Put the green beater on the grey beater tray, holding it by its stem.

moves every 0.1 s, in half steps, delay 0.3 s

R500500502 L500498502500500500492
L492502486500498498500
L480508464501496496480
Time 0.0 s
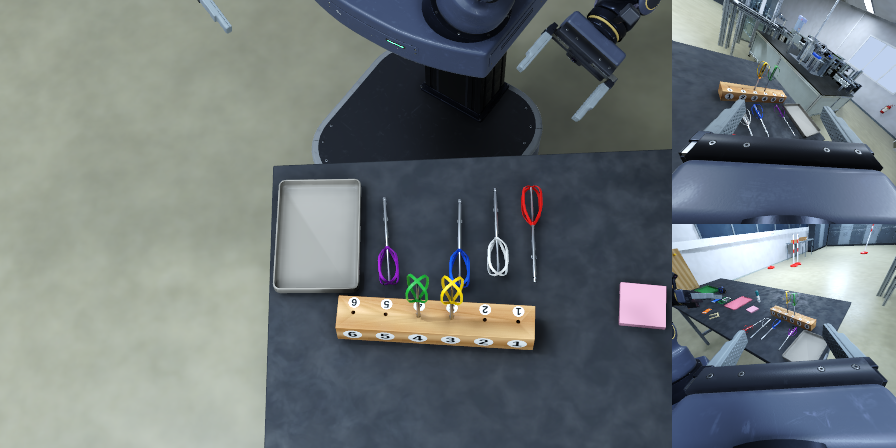C562 R432864543555524420418500443110e425803648 L547885508433516428429459557110e557804556

L464516439503494494500
L453522421506492491469
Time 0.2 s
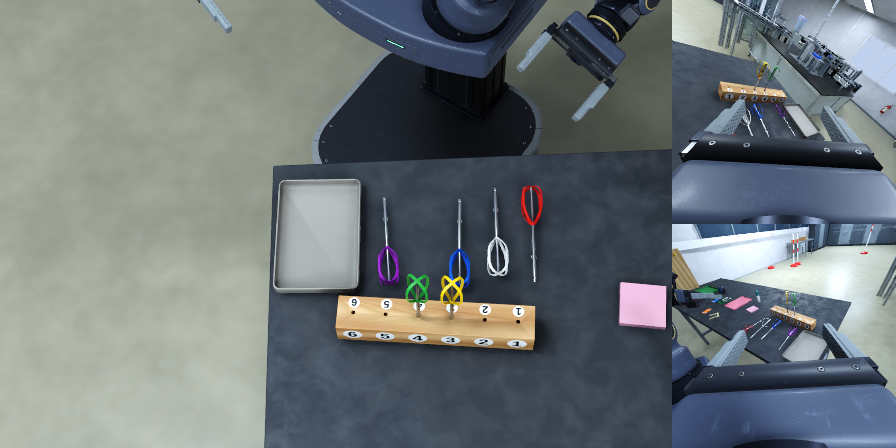C562 R432864544555524420418500443110e425803648 L546886506434516427428460556110e557804556

L445526411506490487500
L442528413505488485488
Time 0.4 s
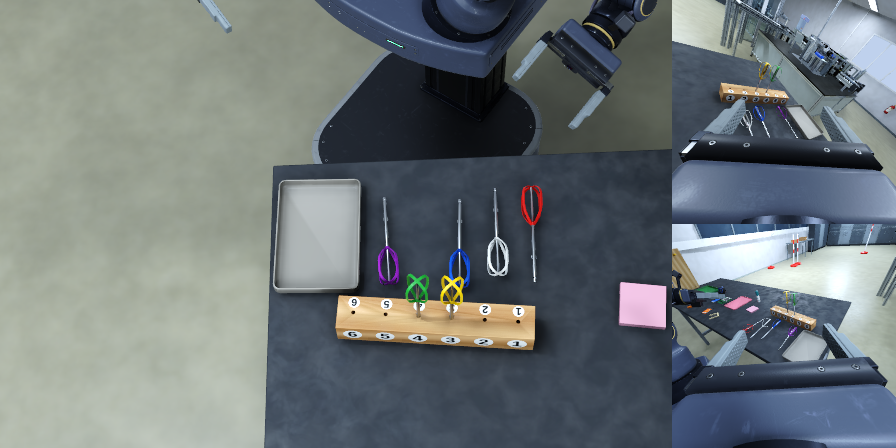C562 R432864544555524420418500443110e425803648 L544887501435518426427460555096e557803556

L440532416507486485500
L437536418507486483492
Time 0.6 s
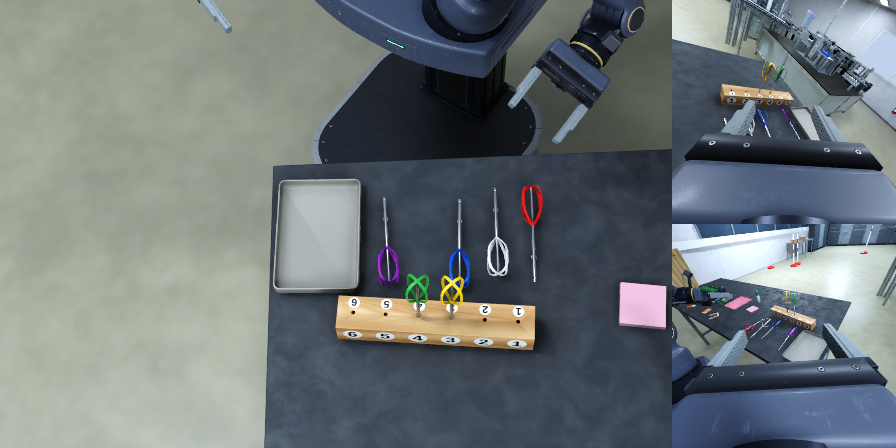C562 R432864543555524420418500443110e425803648 L538890492438522425423462552079e556803556

L437538422507484481500
L432540425510482479493
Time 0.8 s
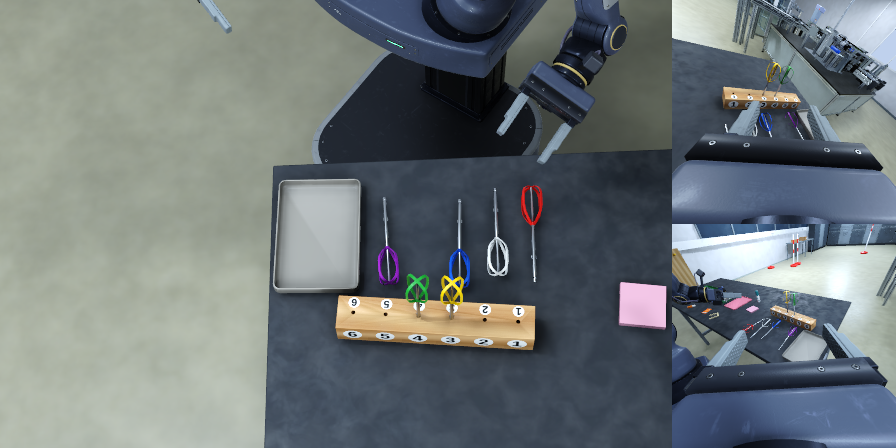C562 R432864543555524420418500443110e425803648 L531893483443527423419465548069e557804554

L429540431510482479500
L428542435510482477495
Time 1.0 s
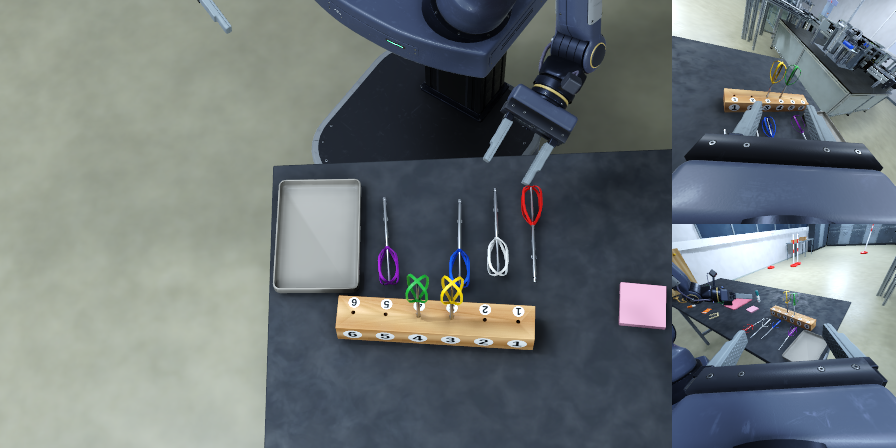C562 R432864543555524420418500443110e425803648 L525897474449533421415470543061e557805550

L440542451511484482500e456516439
L460528475508490487500e436504462
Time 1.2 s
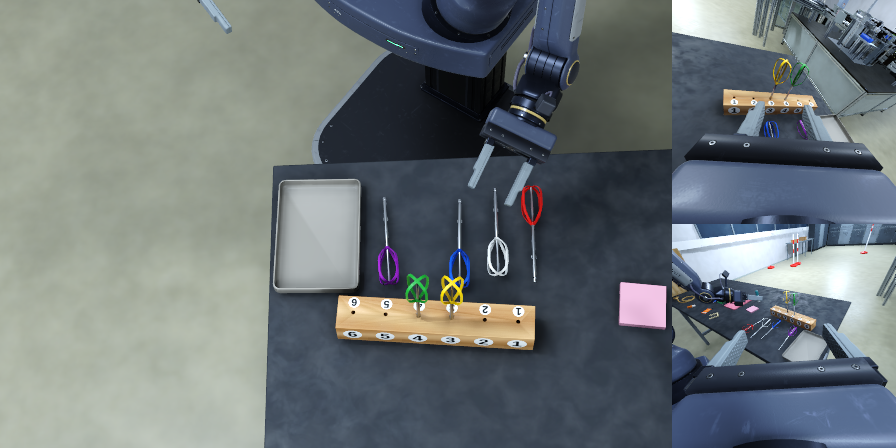C562 R432864543555524420418500443110e425803648 L518901467456539419410474536054e556807544

L478516488503494492500e420494482
L483512491503494494500e404492491
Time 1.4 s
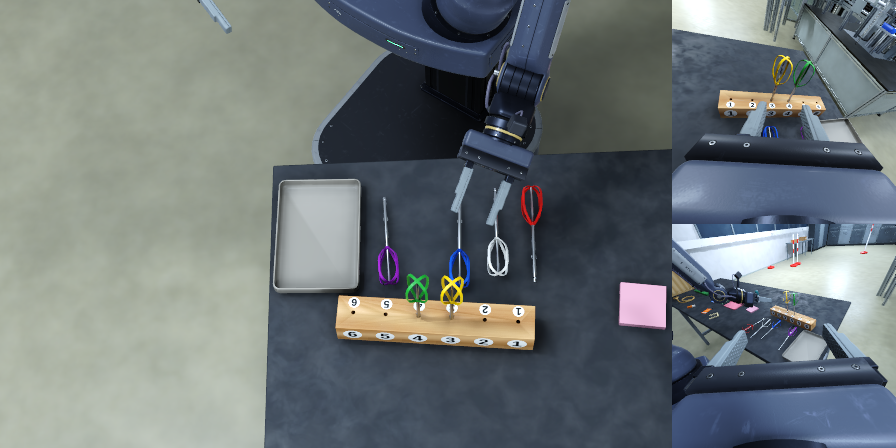C562 R432864543555524420418500443110e425803648 L511906461464545418407479530049e552809538

L484510489503494494500e393494497
L484506489501496492500e394498502
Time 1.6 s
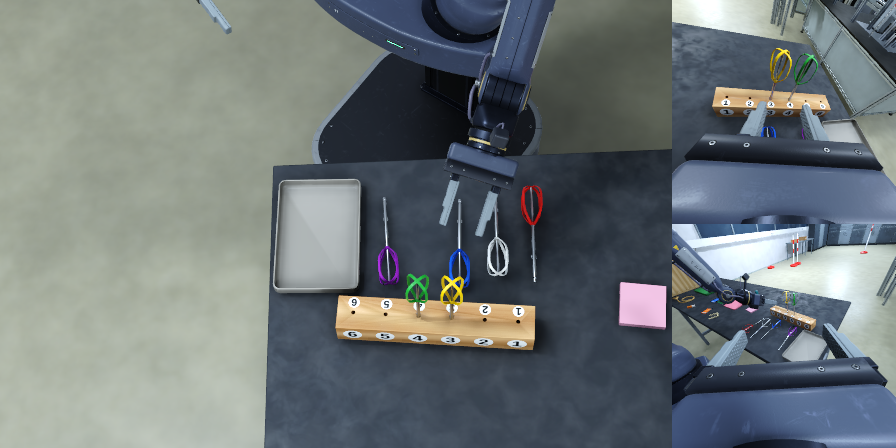C562 R432864543555524420418500443110e425803648 L508908460467547418406482528049e544809536

L484504487501496492500e400504505
R502498502 L486508489501494494500e406510506
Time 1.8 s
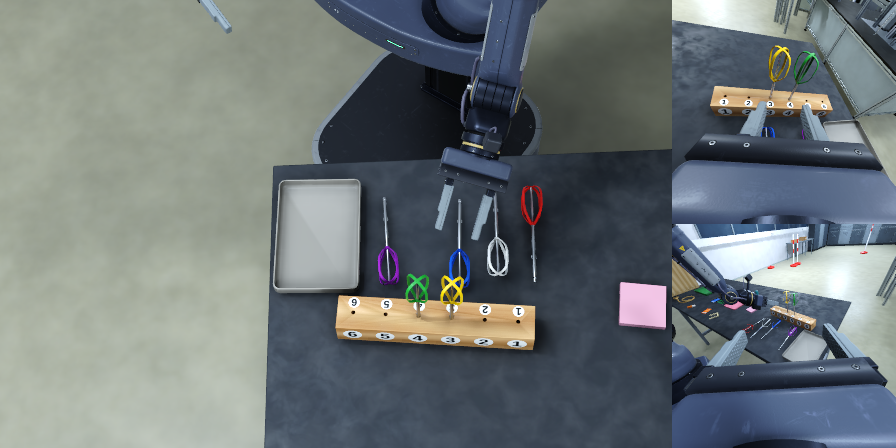C562 R432864543555524420418500443110e425803648 L507909459469549419405483526049e533808535

L484508489501494494497e409516508
L474516483504492490500e373532516
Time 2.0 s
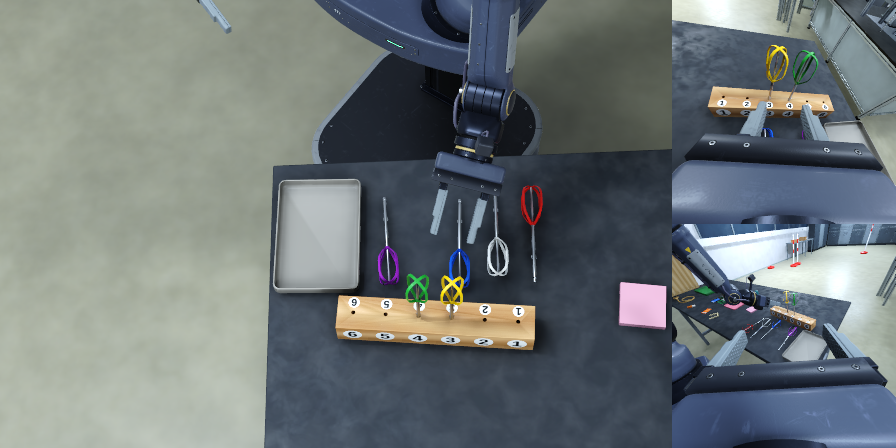C562 R432864543555524420418500443110e425803648 L505910457471550418404485525049e523808536

L460526475507488485500e330556531
L450530471507486483500e324574540
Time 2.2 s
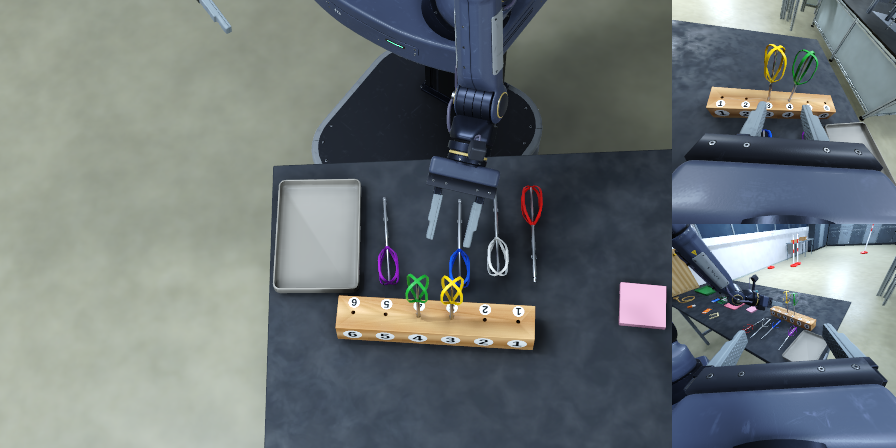C562 R432864543555524420418500443110e425803648 L503911456474551418403487522049e514810536

L454526476507486483500e363572539
L468520484504490487500e416554528
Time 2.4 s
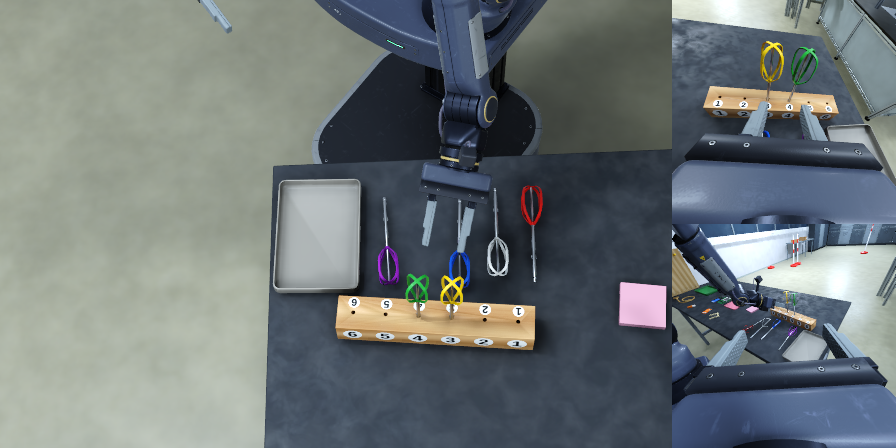C562 R432864543555524420418500443110e425803648 L500914453480554419402491519046e498815539

L483512491501494492500e457532515
Le483514505
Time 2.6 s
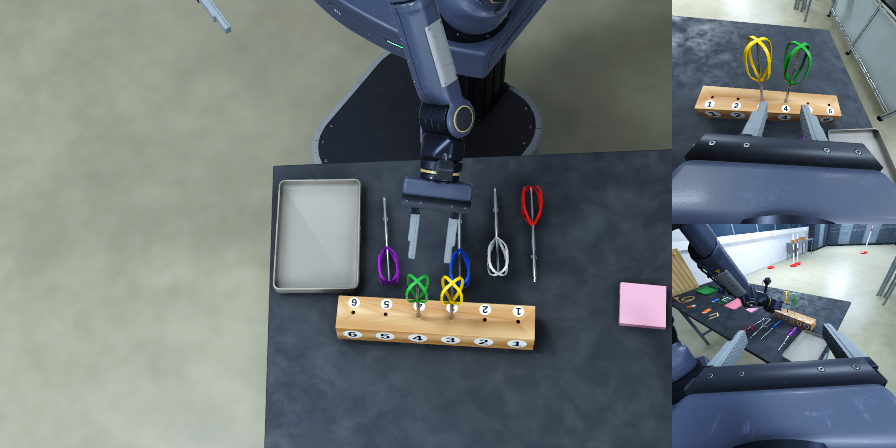C562 R432864543555524420418500443110e425803648 L494917450487558419401497514046e483822543

hold
hold
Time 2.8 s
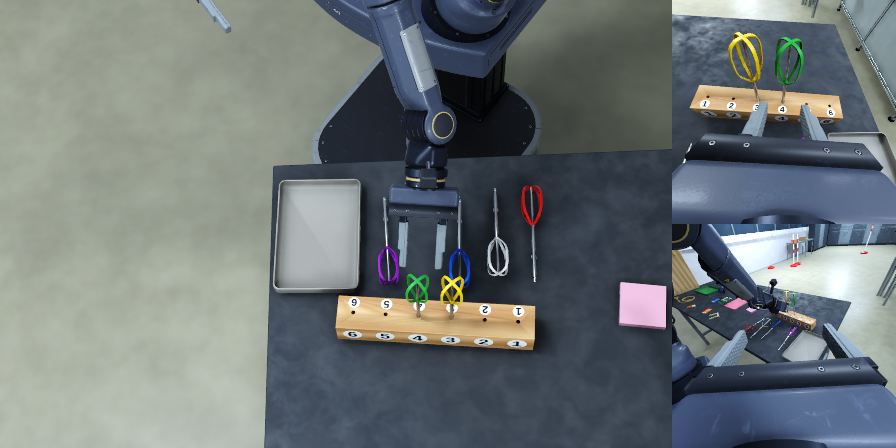C562 R432864544555524420418500443110e425803648 L492918449491558419401500511046e477826545

hold
hold
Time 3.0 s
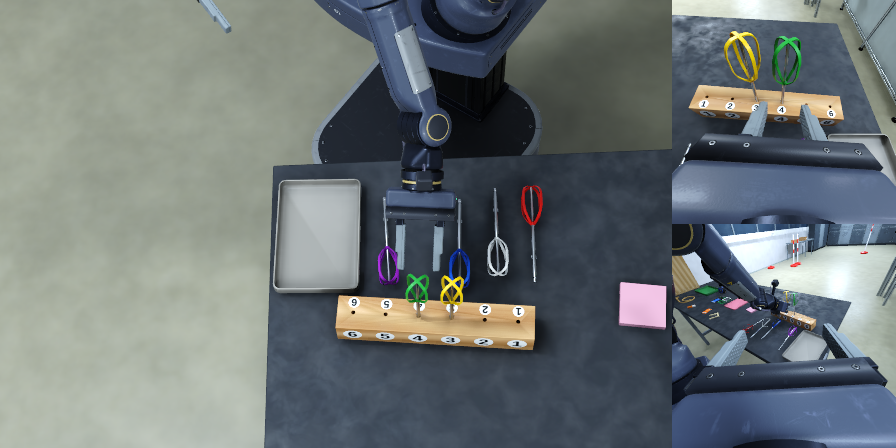C562 R432864544555524420418500443110e425803648 L492918449491558419401500511046e477826545

hold
L504500503
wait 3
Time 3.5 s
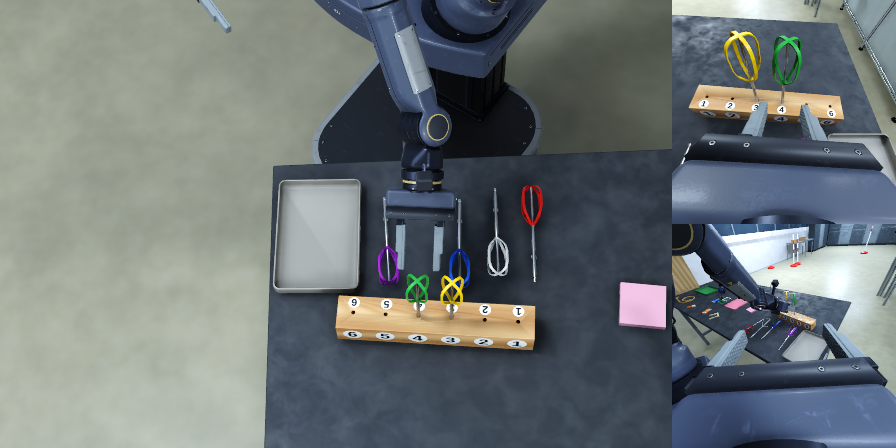C562 R432864544555524420418500443110e425803648 L492918449491558419401500511046e477826545

L500512476500500500489e489522482
L498526453500500500482e476548465
L498536443e471562458
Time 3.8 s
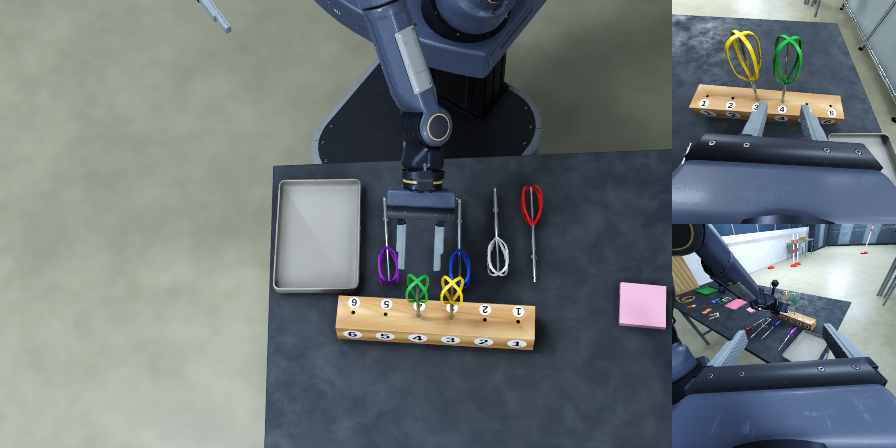C562 R432864543555524420418500443110e425803648 L492918449491558419401500511046e477826545

L497534447500500502488e472564463
L497528457e479556472
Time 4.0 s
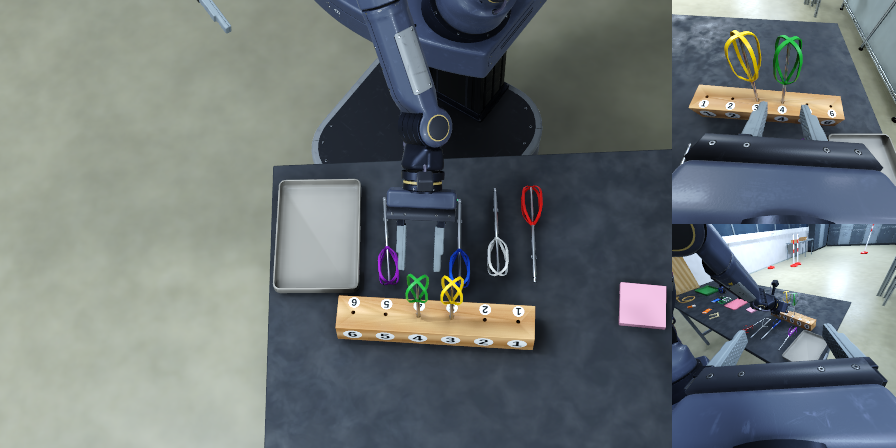C562 R432864544555524420418500443110e425803648 L492920446491559419401500511045e475831542

L497522469500500500500e483544481
L501510484e490526490
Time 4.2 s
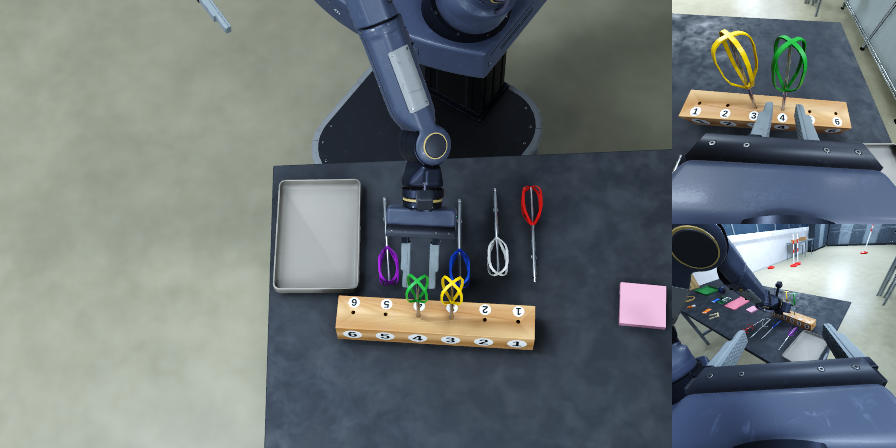C562 R432864543555524420418500443110e425803648 L491924440492559419401500511026e472837538

hold
hold
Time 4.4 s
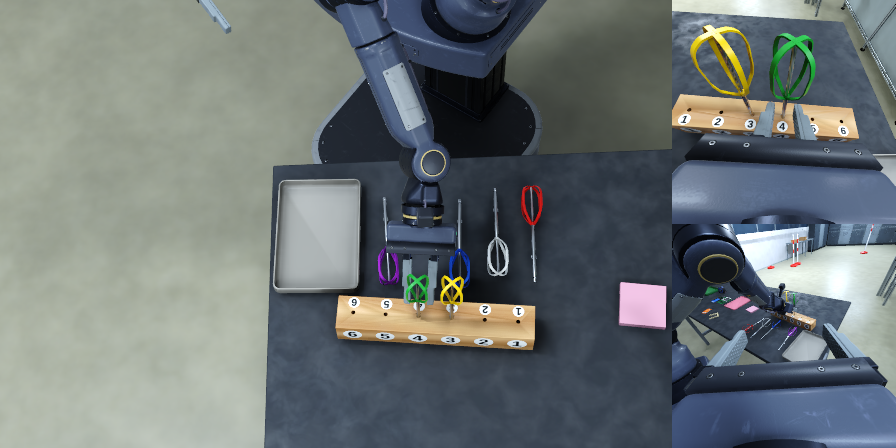C562 R432864543555524420418500443110e425803648 L491927435491559419401500511026e470842535

L500498502500500500474
hold
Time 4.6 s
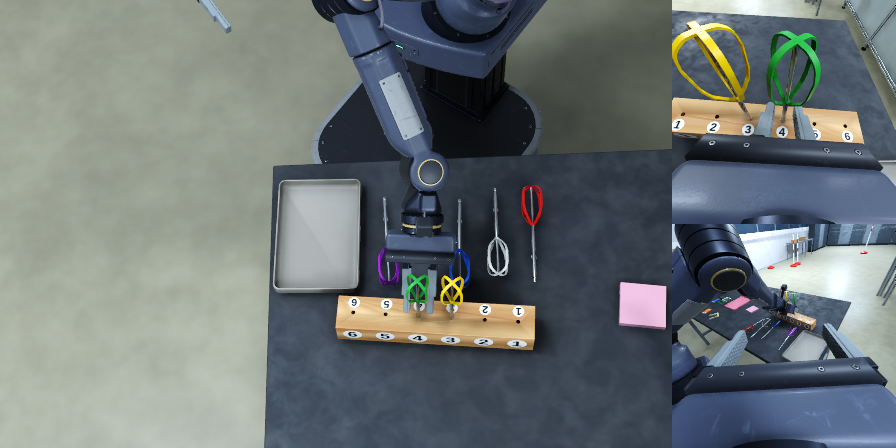C562 R432864543555524420418500443110e425803648 L491928434491559420401500511026e470843535

hold
hold
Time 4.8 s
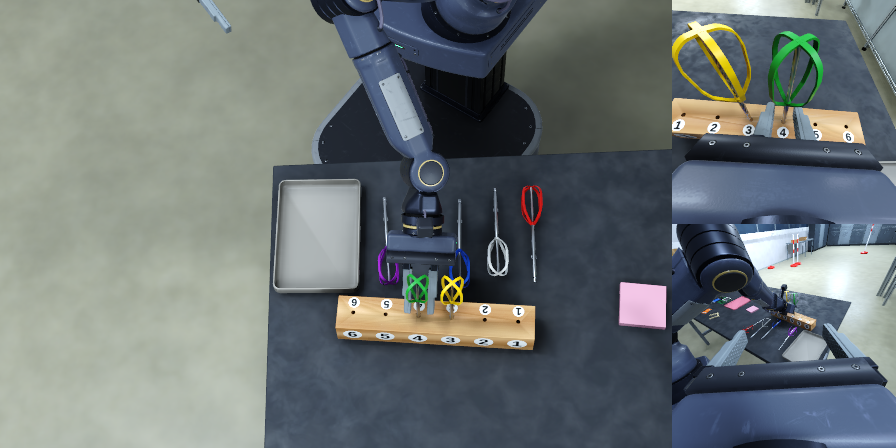C562 R432864544555524420418500443110e425803648 L491928434491559420401500511026e470843535

hold
hold
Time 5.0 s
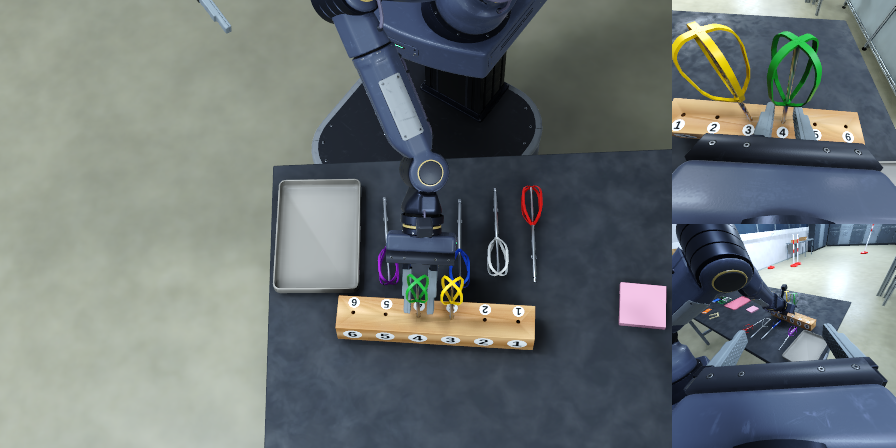C562 R432864544555524420418500443110e425803648 L491928434492559420401500511019e470843535

hold
hold
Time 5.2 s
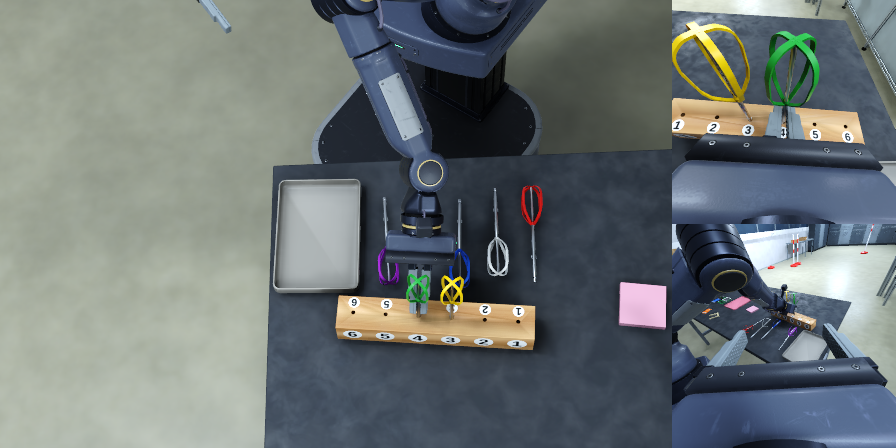C562 R432864543555524420418500443110e425803648 L491928434491559420401500511004e470843535

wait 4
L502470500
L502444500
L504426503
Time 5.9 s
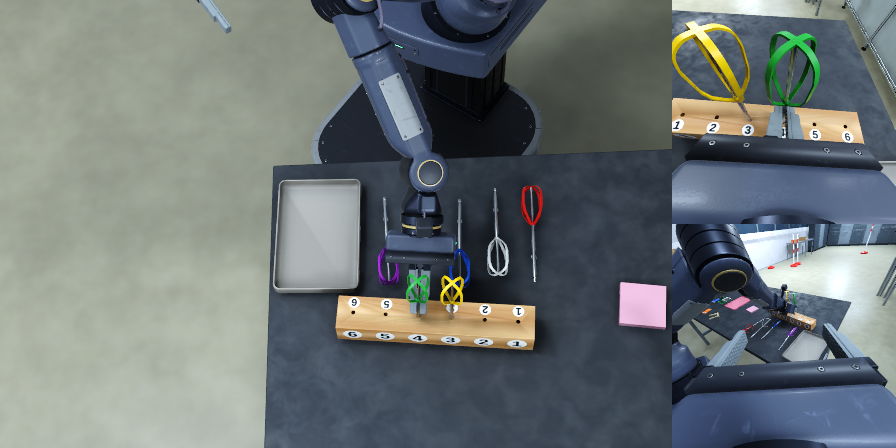C562 R432864543555524420418500443110e425803648 L491928434491559420401500511004e470843535

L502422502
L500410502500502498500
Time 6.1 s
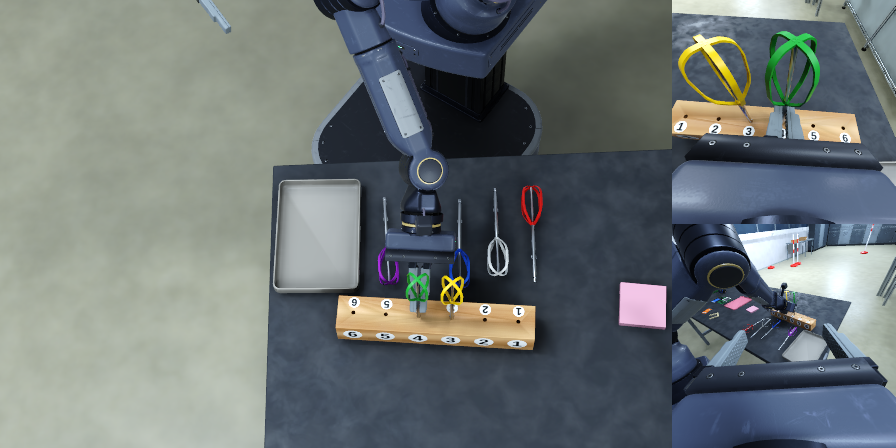C562 R432864543555524420418500443110e425803648 L491923434492559420401500511005e473838536

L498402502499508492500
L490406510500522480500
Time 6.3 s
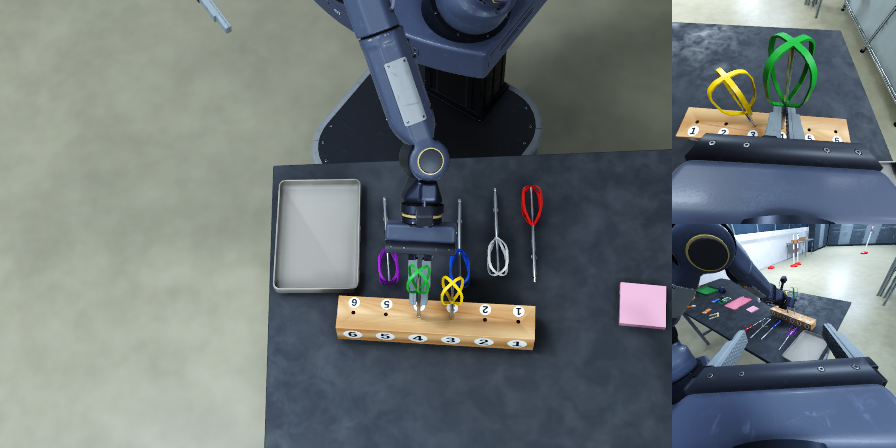C562 R432864544555524420418500443110e425803648 L491915434491559420401500511006e478830538

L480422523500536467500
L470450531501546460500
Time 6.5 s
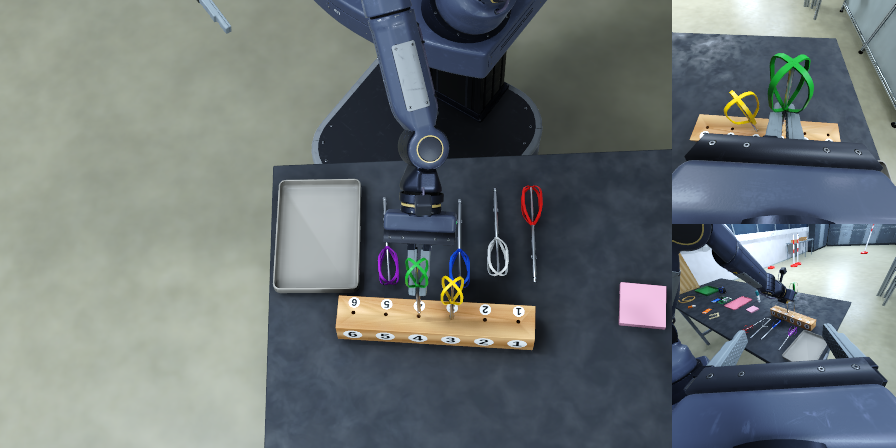C562 R432864543555524420418500443110e425803648 L491905434491559420401503513005e486821541

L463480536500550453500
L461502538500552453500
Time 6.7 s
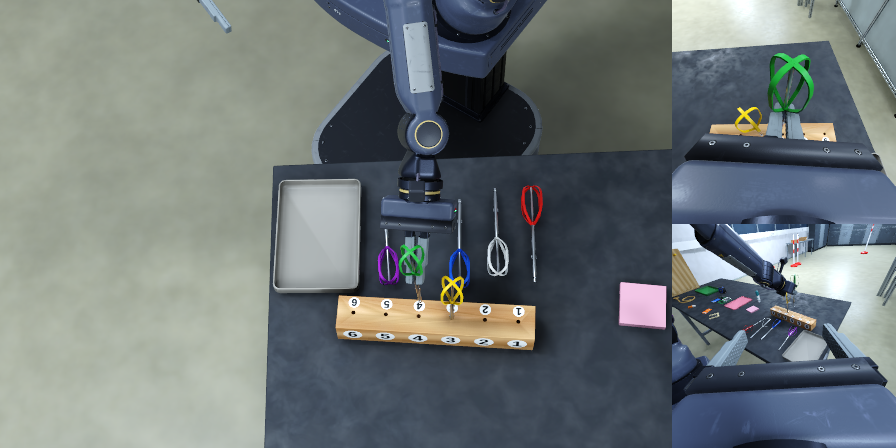C562 R432864544555524420418500443110e425803648 L489897436488560421404513525004e497813544

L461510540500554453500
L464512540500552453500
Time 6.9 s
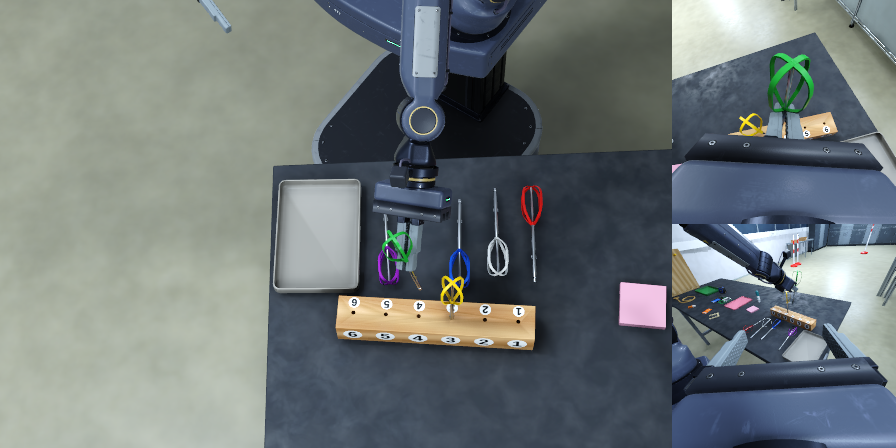C562 R432864544555524420418500443110e425803648 L485894440484563424414529541004e507808544

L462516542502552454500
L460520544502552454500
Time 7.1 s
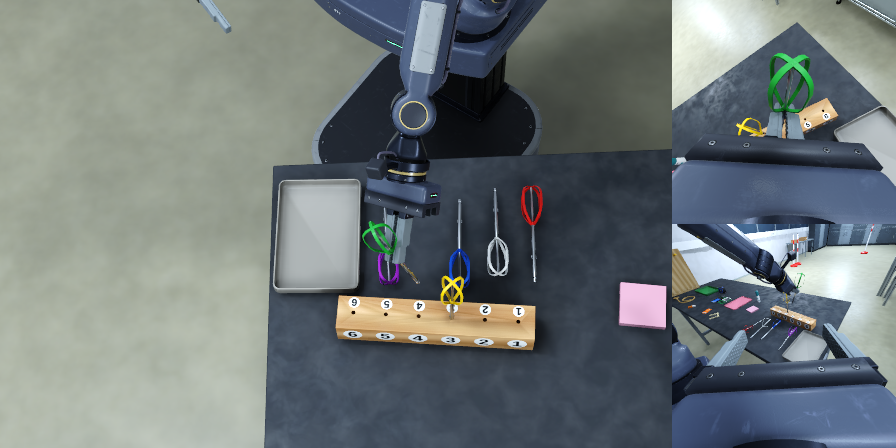C562 R432864543555524420418500443110e425803648 L481895443481566427429542556004e516807542

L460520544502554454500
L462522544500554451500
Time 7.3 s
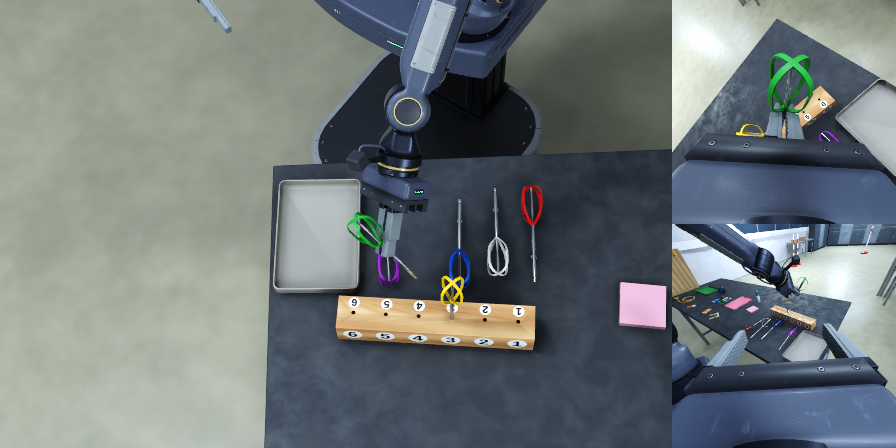C562 R432864543555524420418500443110e425803648 L477897447480569431449553568004e522807539

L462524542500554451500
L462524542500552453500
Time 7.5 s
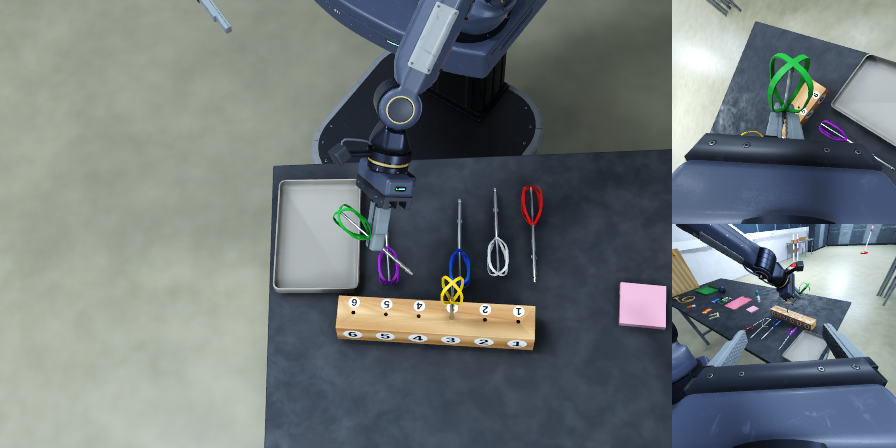C562 R432864543555524420418500443110e425803648 L472899452479573435472559576004e524807537

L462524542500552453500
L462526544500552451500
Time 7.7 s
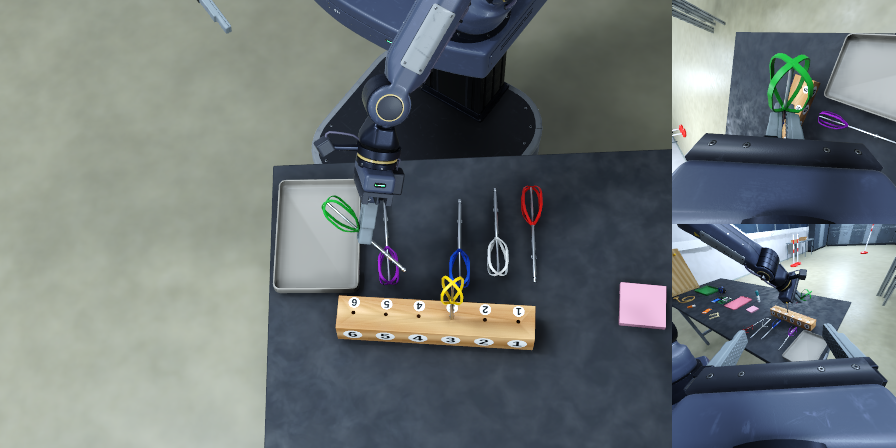C562 R432864543555524420418500443110e425803648 L468902456480577439498561579004e524808535

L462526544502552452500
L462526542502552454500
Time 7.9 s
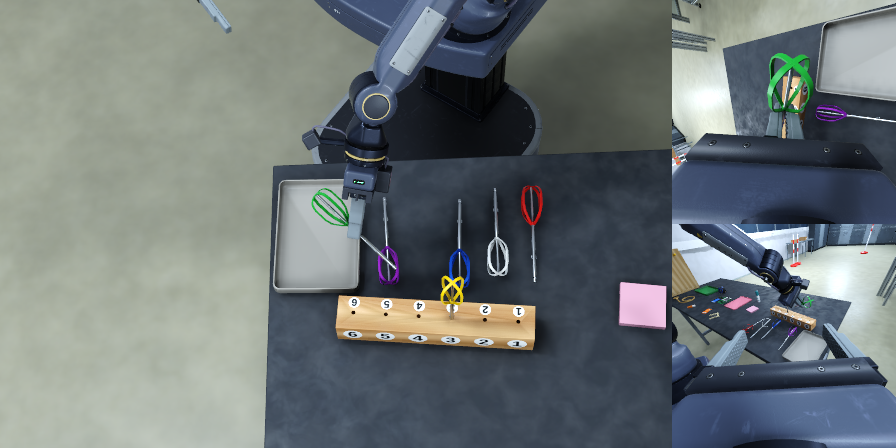C562 R432864543555524420418500443110e425803648 L464904460482580443523560577004e523810534

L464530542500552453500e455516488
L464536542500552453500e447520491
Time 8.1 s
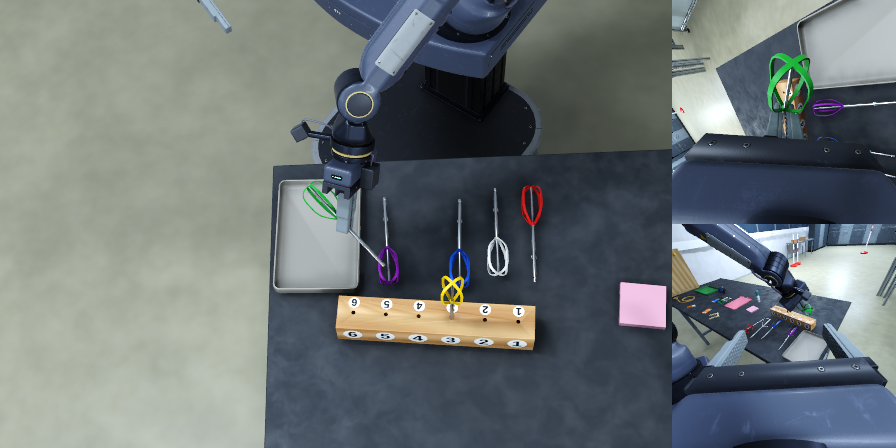C562 R432864543555524420418500443110e425803648 L460907465486583447547553571004e520811532

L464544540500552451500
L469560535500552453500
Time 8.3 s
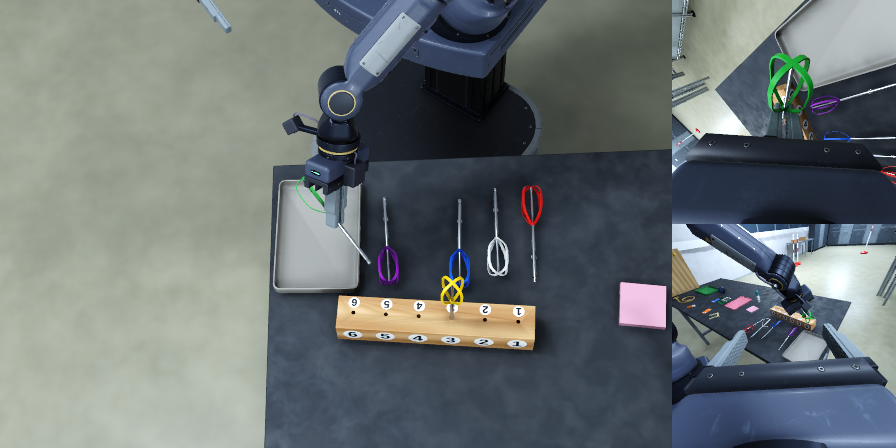C562 R432864543555524420418500443110e425803648 L456910469491586449567543560004e516813530

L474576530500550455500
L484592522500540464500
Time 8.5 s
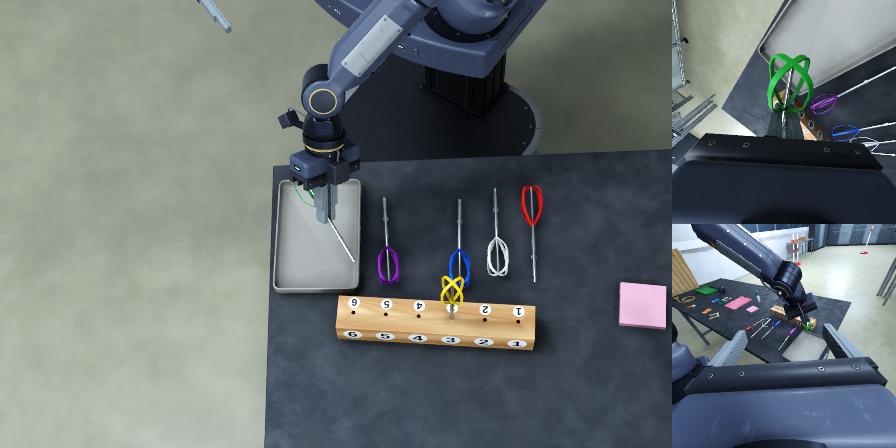C562 R432864544555524420418500443110e425803648 L452916474498587451587526542004e510816529

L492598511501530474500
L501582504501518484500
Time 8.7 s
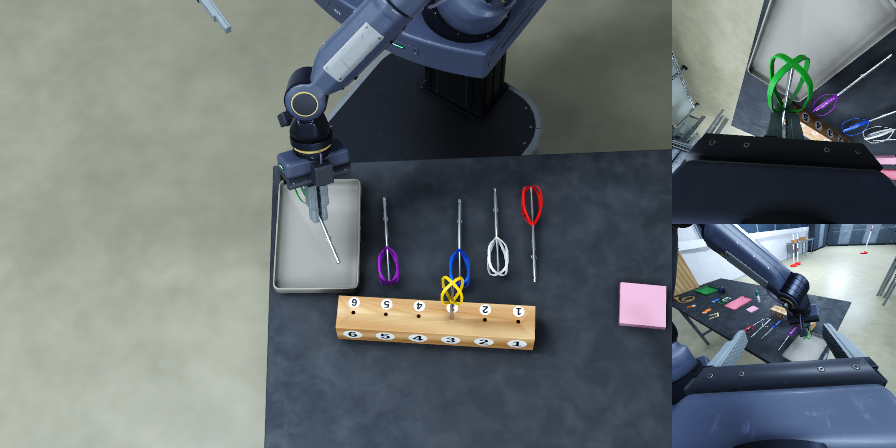C562 R432864543555524420418500443110e425803648 L450923476502587451594515529004e503820527

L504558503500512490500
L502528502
